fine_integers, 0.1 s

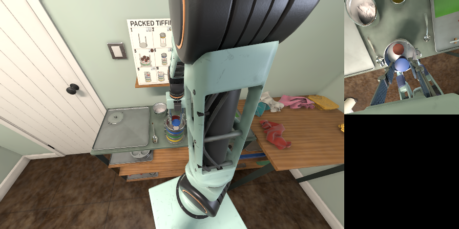R 373 -53 183, 0 -1 -100, -25 -97 1, 46. Base. Head -20 48. Camera -6 108 689, 63 -23 -74, -34 -94 0
37296,-5346,18259,31066,-3969,-13,4628,0,0,0,-3490,8386

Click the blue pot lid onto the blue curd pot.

36417,-5132,17159,31063,-3975,-33,3793,-6,3,0,-3486,8384
